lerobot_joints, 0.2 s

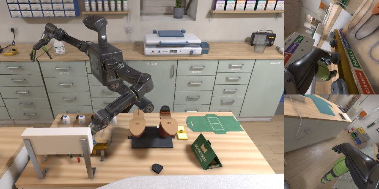R joints 118 47 -79 117 -94 97 -111, 426 -157 323, 0 0 -100, 100 0 0, 96, tips 15 -12 123, 21 106 124, 4 106 125, -13 107 122, -28 104 102. L joints 78 101 -96 93 110 -18 -52, 426 603 63, 34 30 -89, -90 38 -21, 26, tips 15 -26 124, 21 -67 125, 4 -67 125, -12 -68 122, -27 -70 109. Torso joints 349. Base. Camera 505 1365 789, -44 -75 -49, -86 51 0
{"right_j1.pos": 117.7, "right_j2.pos": 47.1, "right_j3.pos": -78.8, "right_j4.pos": 116.7, "right_j5.pos": -93.6, "right_j6.pos": 96.8, "right_j7.pos": -111.2, "right_grip.pos": 100, "right_thumb_x.pos": 15.0, "right_thumb_y.pos": -12.0, "right_thumb_z.pos": 123.1, "right_index_x.pos": 21.1, "right_index_y.pos": 105.6, "right_index_z.pos": 124.2, "right_middle_x.pos": 4.0, "right_middle_y.pos": 106.3, "right_middle_z.pos": 125.3, "right_ring_x.pos": -12.5, "right_ring_y.pos": 106.7, "right_ring_z.pos": 121.6, "right_little_x.pos": -28.1, "right_little_y.pos": 104.4, "right_little_z.pos": 102.2, "left_j1.pos": 77.9, "left_j2.pos": 101.5, "left_j3.pos": -96.3, "left_j4.pos": 93.4, "left_j5.pos": 110.4, "left_j6.pos": -18.5, "left_j7.pos": -51.9, "left_grip.pos": 27, "left_thumb_x.pos": 15.1, "left_thumb_y.pos": -26.4, "left_thumb_z.pos": 124.4, "left_index_x.pos": 20.9, "left_index_y.pos": -67.1, "left_index_z.pos": 125.2, "left_middle_x.pos": 4.1, "left_middle_y.pos": -67.3, "left_middle_z.pos": 125.0, "left_ring_x.pos": -12.4, "left_ring_y.pos": -67.5, "left_ring_z.pos": 121.7, "left_little_x.pos": -27.2, "left_little_y.pos": -69.8, "left_little_z.pos": 109.2, "t1.pos": 348.6, "forward.pos": 0.0, "left.pos": 0.0, "turn_left.pos": 0.0}

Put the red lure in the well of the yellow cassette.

{"right_j1.pos": 117.7, "right_j2.pos": 47.1, "right_j3.pos": -78.8, "right_j4.pos": 116.7, "right_j5.pos": -93.6, "right_j6.pos": 96.8, "right_j7.pos": -111.2, "right_grip.pos": 100, "right_thumb_x.pos": 14.9, "right_thumb_y.pos": -12.0, "right_thumb_z.pos": 123.1, "right_index_x.pos": 21.1, "right_index_y.pos": 105.6, "right_index_z.pos": 124.3, "right_middle_x.pos": 3.9, "right_middle_y.pos": 106.3, "right_middle_z.pos": 125.3, "right_ring_x.pos": -12.6, "right_ring_y.pos": 106.7, "right_ring_z.pos": 121.6, "right_little_x.pos": -28.2, "right_little_y.pos": 104.3, "right_little_z.pos": 102.2, "left_j1.pos": 81.1, "left_j2.pos": 98.3, "left_j3.pos": -100.7, "left_j4.pos": 87.2, "left_j5.pos": 122.5, "left_j6.pos": -22.2, "left_j7.pos": -62.4, "left_grip.pos": 27, "left_thumb_x.pos": 15.3, "left_thumb_y.pos": -26.1, "left_thumb_z.pos": 124.5, "left_index_x.pos": 20.9, "left_index_y.pos": -67.3, "left_index_z.pos": 125.2, "left_middle_x.pos": 4.1, "left_middle_y.pos": -68.0, "left_middle_z.pos": 125.2, "left_ring_x.pos": -12.4, "left_ring_y.pos": -67.5, "left_ring_z.pos": 121.7, "left_little_x.pos": -27.1, "left_little_y.pos": -69.7, "left_little_z.pos": 109.2, "t1.pos": 348.6, "forward.pos": 0.0, "left.pos": 0.0, "turn_left.pos": 0.0}
